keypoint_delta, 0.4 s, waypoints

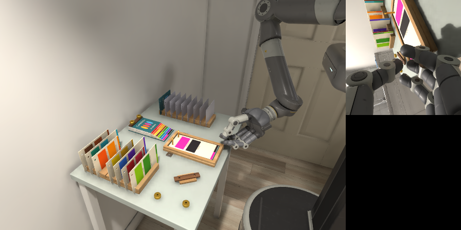R 204 529 680, -88 37 -31, 39 92 -2, 6, tips 0 -13 174, 30 4 173, 0 16 178, -30 3 173. Base. Camera 599, 0 53 85, 100 1 0

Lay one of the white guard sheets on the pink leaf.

R494478572515494460508502483t500497501i500509504m500498500r500511505 B500500500
